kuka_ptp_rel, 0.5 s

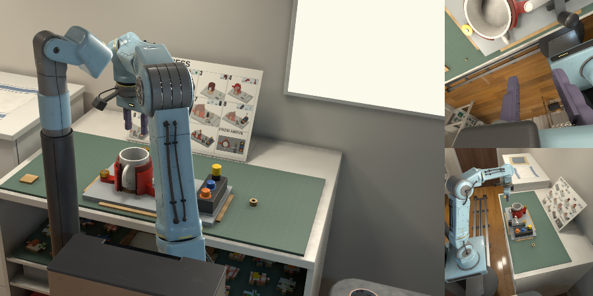R joints -37 14 -1 88 -28 94 23, 429 274 1113, -1 -1 -100, -26 -97 2, 40. Torso joints 442. Base. Camera -818 -286 1762, 86 22 -46, 27 -96 5

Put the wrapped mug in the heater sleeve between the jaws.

PTP_REL {A1 -0.02, A2 -0.24, A3 0.02, A4 0.25, A5 0.00, A6 -0.03, A7 0.05}
